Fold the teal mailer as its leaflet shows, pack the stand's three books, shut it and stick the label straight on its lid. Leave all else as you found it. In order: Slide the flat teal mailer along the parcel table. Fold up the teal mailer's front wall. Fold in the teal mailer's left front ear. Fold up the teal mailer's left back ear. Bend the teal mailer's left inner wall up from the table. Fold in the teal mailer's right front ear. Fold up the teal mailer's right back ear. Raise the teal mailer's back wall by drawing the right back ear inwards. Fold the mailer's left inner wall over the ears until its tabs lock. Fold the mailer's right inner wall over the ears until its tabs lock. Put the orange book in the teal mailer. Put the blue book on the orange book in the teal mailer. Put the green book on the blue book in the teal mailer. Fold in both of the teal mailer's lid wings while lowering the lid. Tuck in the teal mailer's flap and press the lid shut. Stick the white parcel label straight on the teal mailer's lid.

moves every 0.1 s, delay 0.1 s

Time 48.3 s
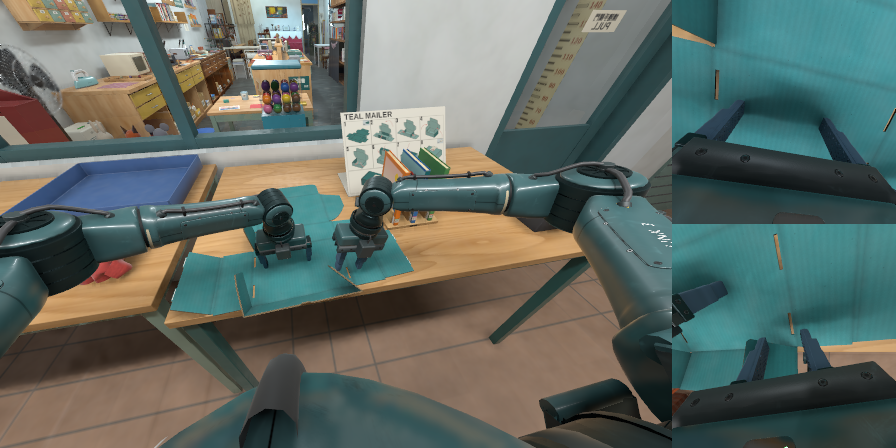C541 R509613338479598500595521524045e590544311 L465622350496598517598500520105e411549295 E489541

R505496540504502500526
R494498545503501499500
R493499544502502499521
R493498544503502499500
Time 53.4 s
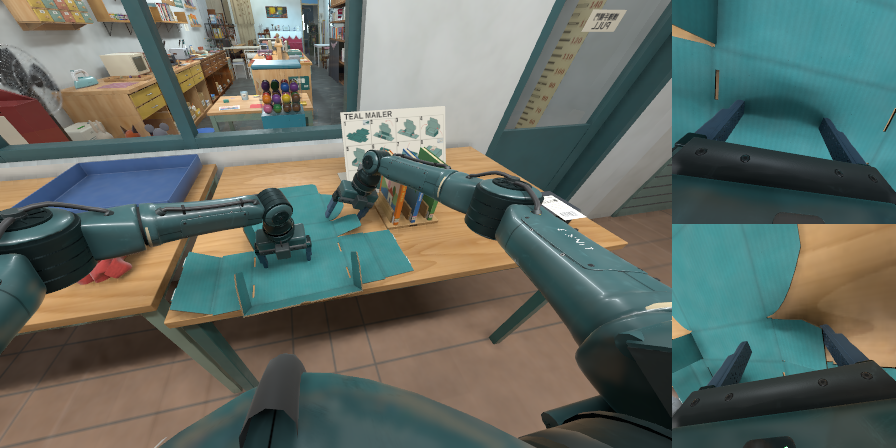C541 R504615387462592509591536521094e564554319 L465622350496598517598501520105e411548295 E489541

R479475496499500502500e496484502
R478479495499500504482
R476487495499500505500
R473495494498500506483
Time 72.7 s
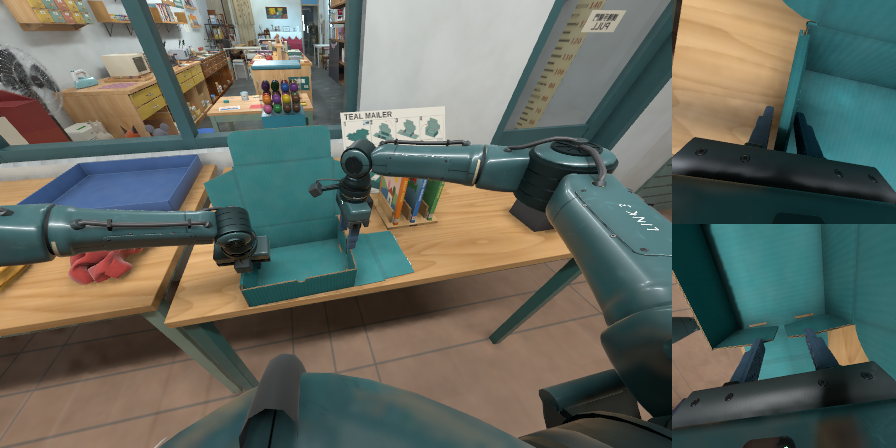C541 R507603352492600500476498597057e576539317 L442618343482593533597512520027e395537287 E489541

L500503502500500500497
L500504502
L500507502499500500497
L500510501
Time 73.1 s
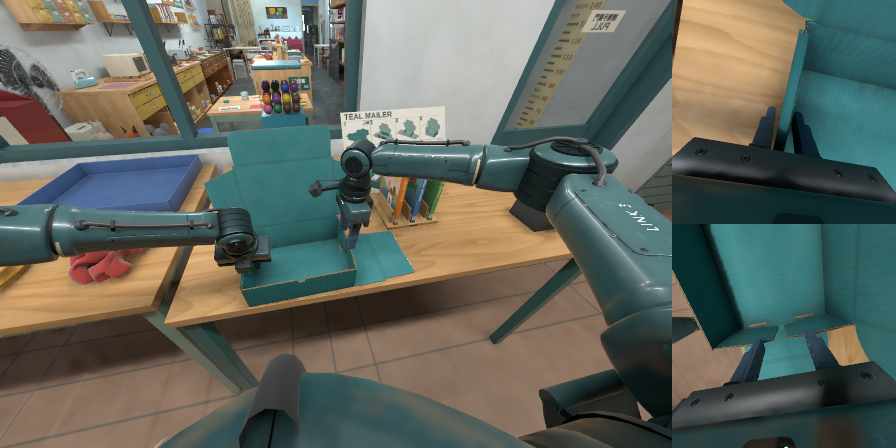C541 R507603352492600500476498597057e576539317 L442618343482592534597512520021e395538287 E489541

L499512501499500500497
L499515501
L500517501500500500497
L500518502
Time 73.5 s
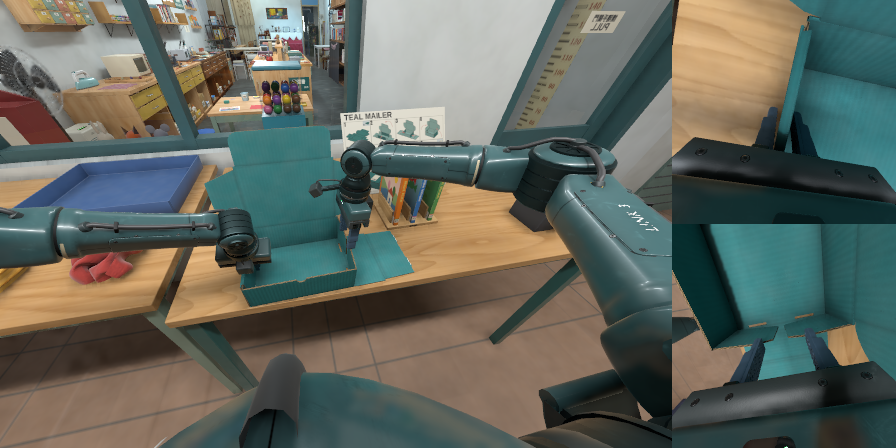C541 R507603352492600500476498597057e576539318 L442619344482593533597512520019e395539288 E489541

L500519501500500501497
hold
L500518502500501501497
hold
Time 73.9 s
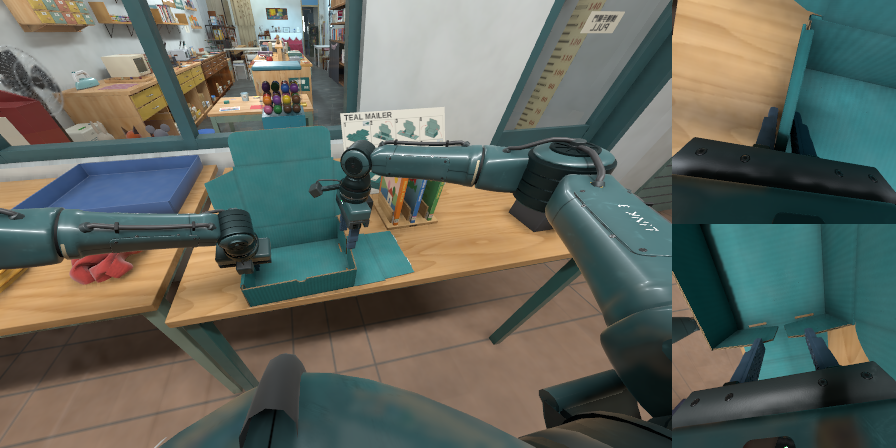C541 R507603353492600500476498597057e576539318 L442620344482593532597511521018e395539288 E489541

L500517502501501502497
L500517502501501502497
L500517502500501501497
hold
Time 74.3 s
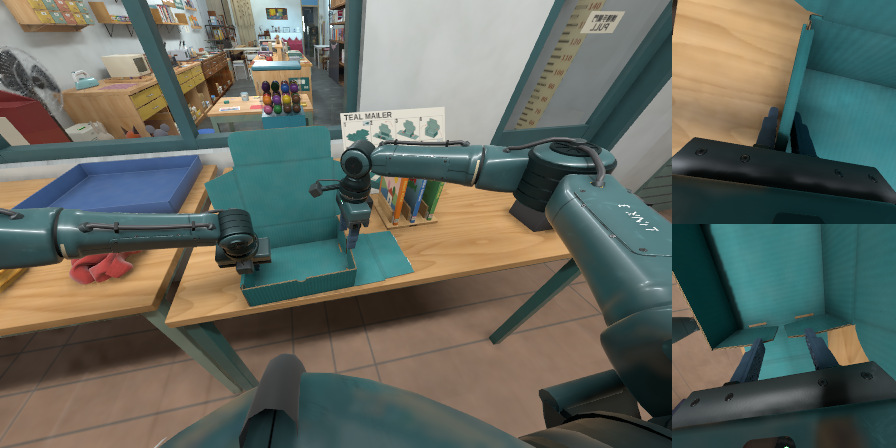C541 R507603353492600500476498597056e576539318 L442620344482593532597511521018e395539288 E489541

L500517502501501502497
L500517502501501502497
L500517502500501501497
hold
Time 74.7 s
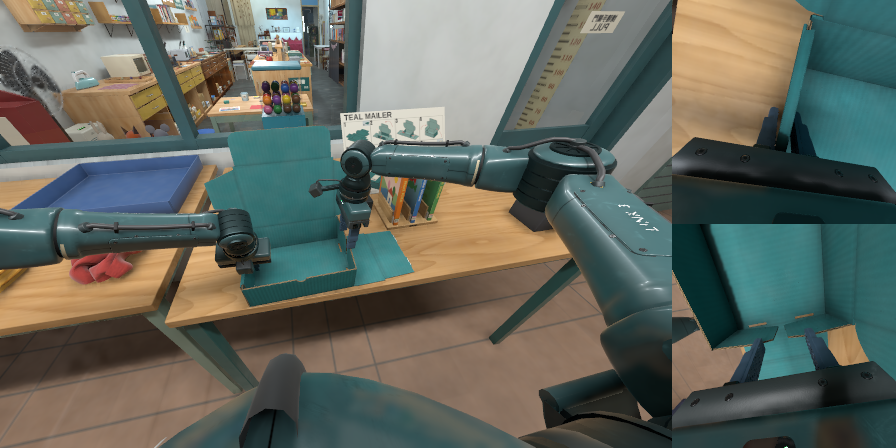C541 R507603353492600500476498597056e576539318 L442620343482593532597511521018e395539288 E489541

L500517502501501502497
L500517502501502502497
L500517502500502502497
hold
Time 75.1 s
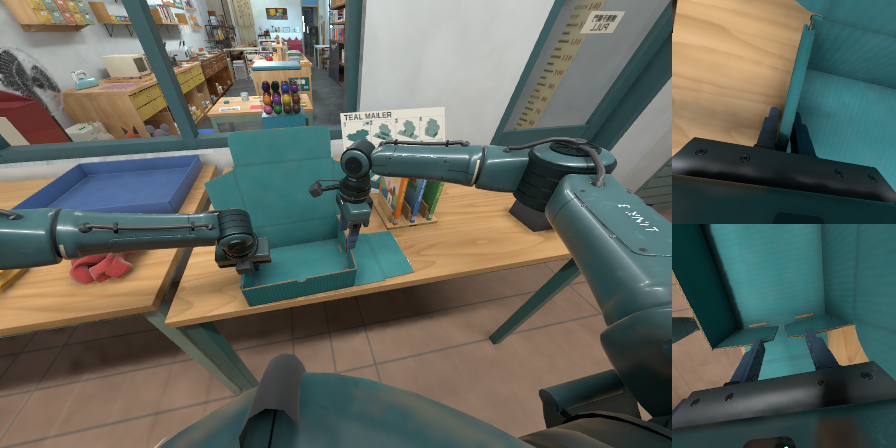C541 R507603353492600500476498597056e576539318 L442620344483593533597511521017e395539288 E489541

L501517502500501501497
hold
L500517502501501501494
L500519502
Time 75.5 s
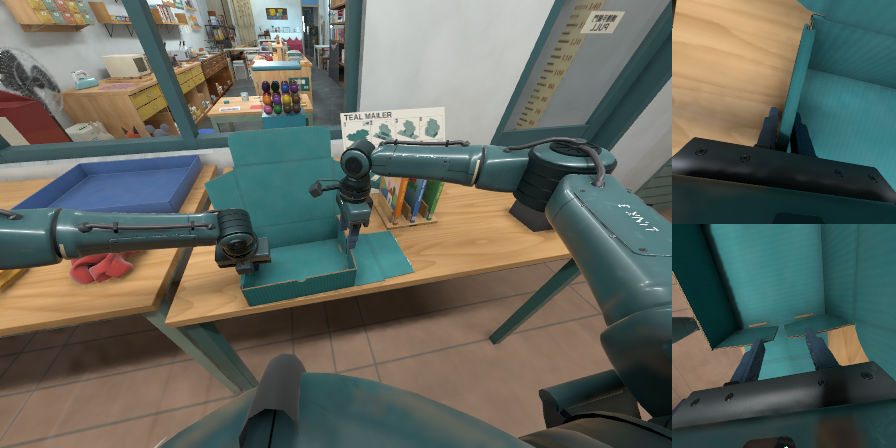C541 R507603353492600500476498597056e576539318 L442620343483593532597510521016e395539288 E489541

L501520502501502501500
L501522502
L500523502501501502495
hold
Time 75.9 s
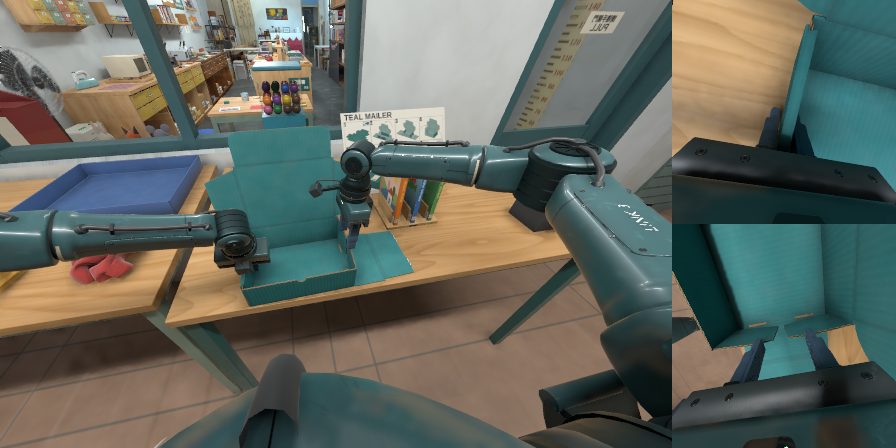C541 R507603353492600500476498597056e576539318 L442620344485593533597508521014e394540287 E489541

L500523502500501503504
hold
hold
L500520502500501504510
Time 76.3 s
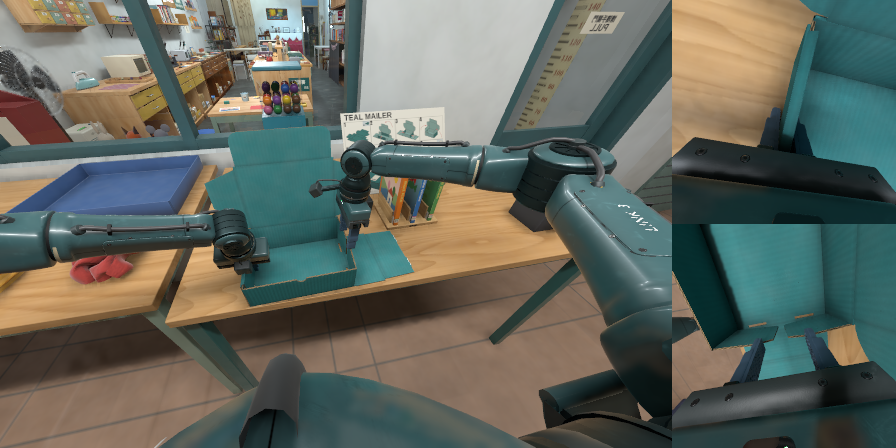C541 R507603353492600500476498597056e576539318 L442620344486593533598507521013e393540287 E489541

L500518502500501504511e508504506
L500514502e506500505
L500510502501500501512
L500502503502500496500
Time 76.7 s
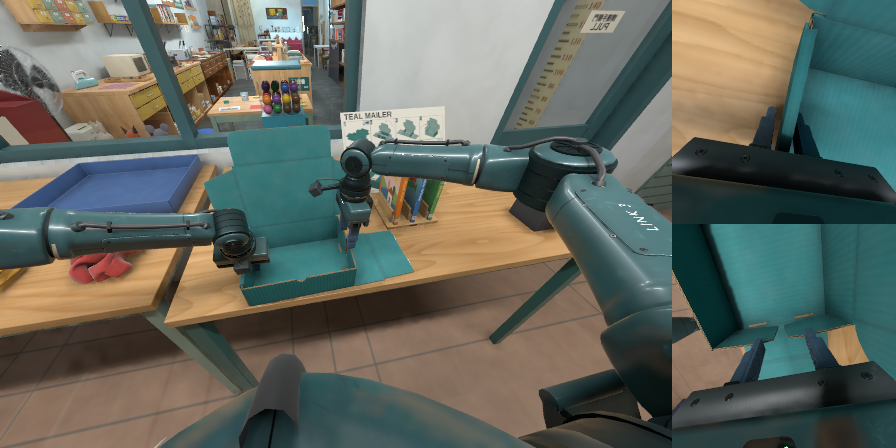C541 R507603352492600500476498597056e576539318 L442619343486594532598508520028e394538287 E489541

L500494503502499493500
L499494503
L499498502501500499500
L500500502
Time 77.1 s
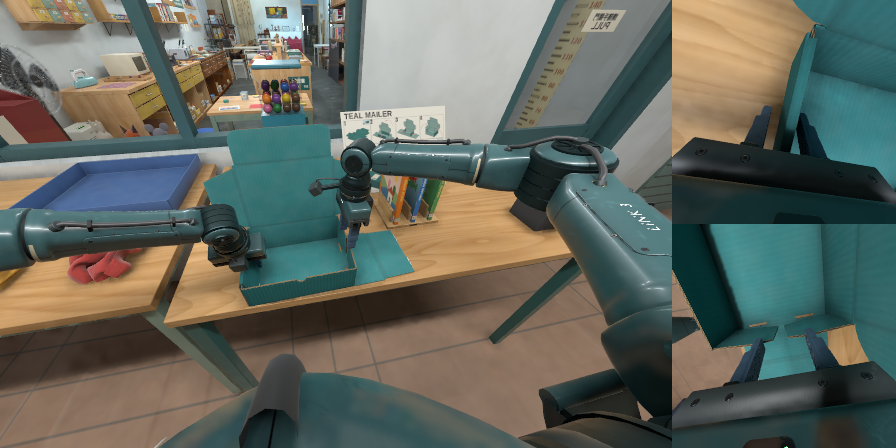C541 R507603352492600500476499597057e577538317 L442617343493594533598500520036e391538284 E489541

hold
R501516502498500499493
hold
hold
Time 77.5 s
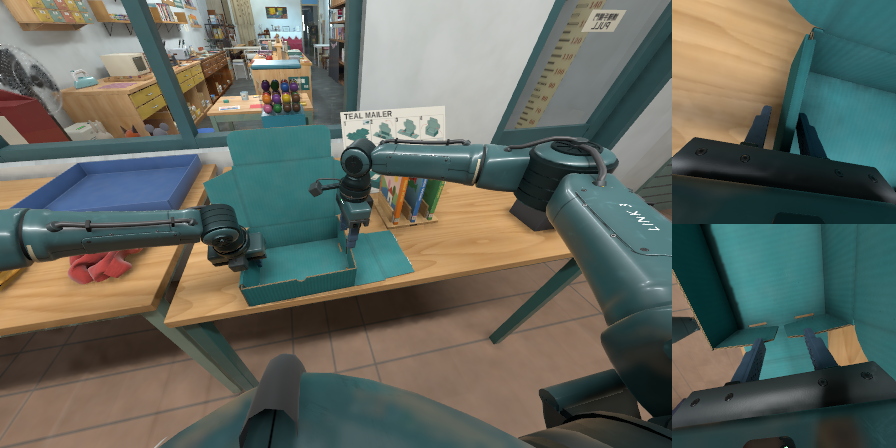C541 R507603352493600499476499597049e576538317 L442617343493594534598500520036e390538284 E489541

hold
R502514502498500499495
hold
R501511502
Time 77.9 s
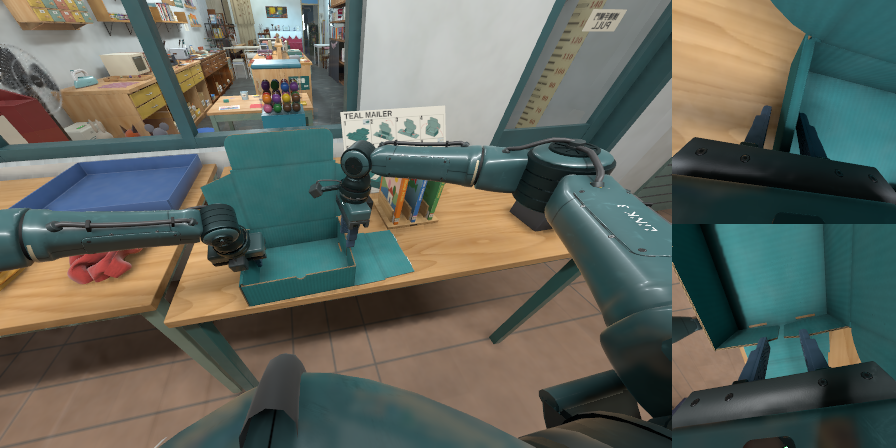C541 R507604352492600499476500597042e576539317 L442617343493594534598500520036e390538283 E489541

hold
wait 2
L499503502500500504495
L498503502500500508500
L498502502499500508495
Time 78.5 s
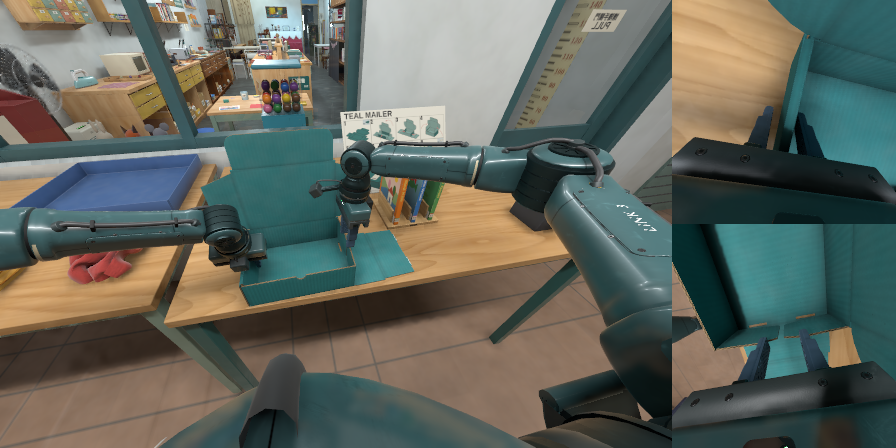C541 R507604352493600498476500597042e576539317 L442617343489593534598504520031e391538284 E489541

L499502501499500507500
L499503501499500504495
hold
L500503501499500500495
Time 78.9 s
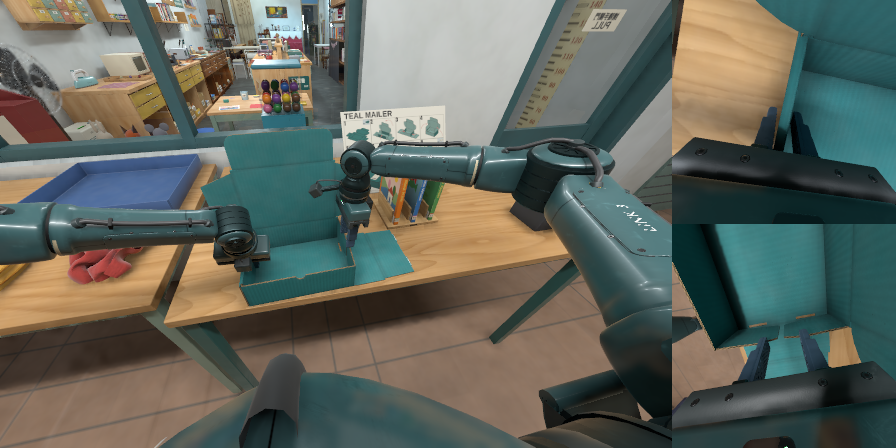C541 R507604352493600498476500597042e576539317 L442617343482592533597512520021e395537287 E489541

L500504501
L501507501500500500495
L501511501
L501514501
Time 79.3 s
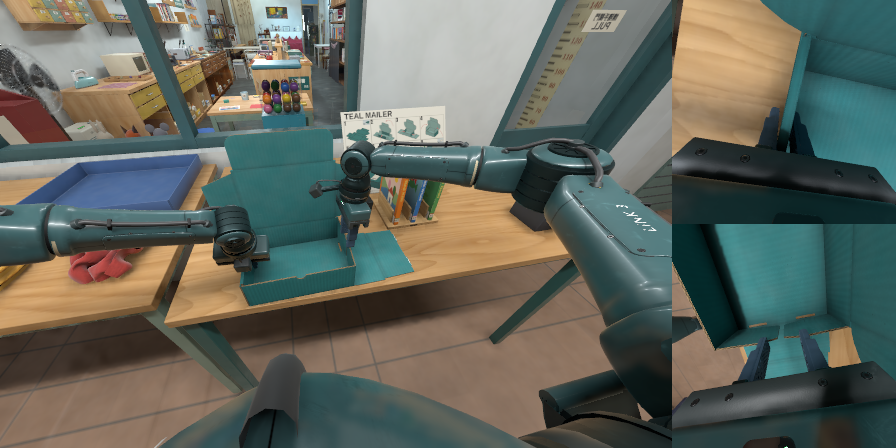C541 R507604352493600499476500597042e576539317 L442618344483593534597511520015e395537287 E489541

L501517501
L501519501498500502495
L501521501
L500521500499500503505
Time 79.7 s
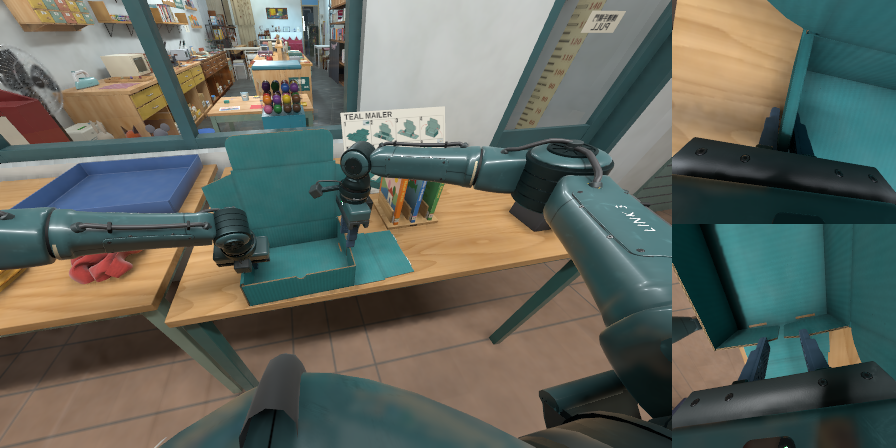C541 R507604353493600499476499597042e576539318 L442619344485593534598509520014e394539287 E489541

hold
L500520501499500504500
hold
hold
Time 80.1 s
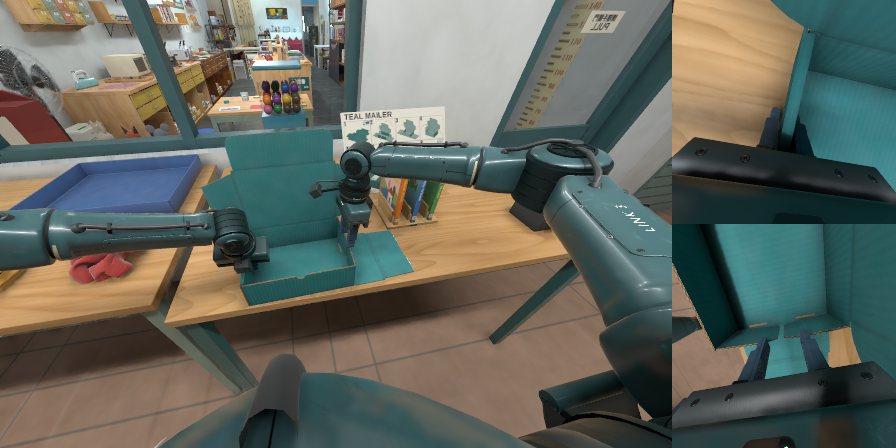C541 R507604353493600499476499597042e576539318 L442619344485593534598508520014e394539287 E489541

L500512500499500503510e506501505
L499506500499500502506e503498502
L497502500e503496502
L497499501e500497500
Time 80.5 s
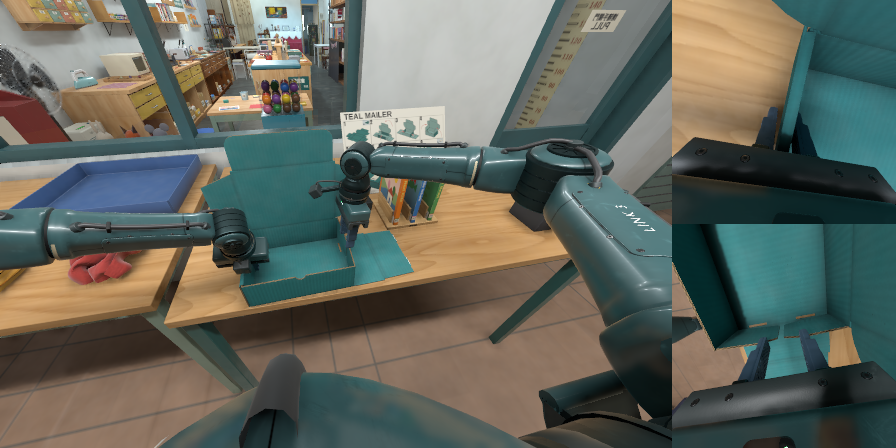C541 R507605352492600498476500597042e576539317 L441619343485593532598509520020e394538286 E489541

L498500501501500502500
L498503501
L499507501
L499511501
